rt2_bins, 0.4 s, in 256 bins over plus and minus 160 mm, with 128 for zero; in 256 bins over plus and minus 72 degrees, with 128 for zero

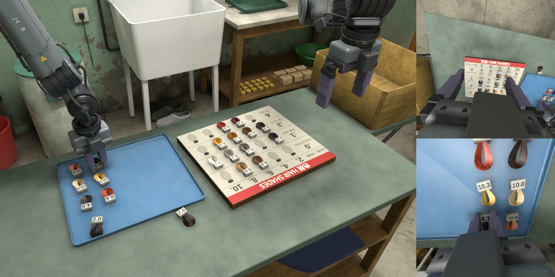R 74 -446 820, 0 0 -100, 15 -99 0, 23. L 388 62 1082, 0 0 -100, 0 -100 0, 94. Base. Camera 821 -481 1461, -70 35 -62, 45 89 1

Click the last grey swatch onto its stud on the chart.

0 133 144 154 128 128 128 255 128 128 128 128 128 128 0 128 128 128
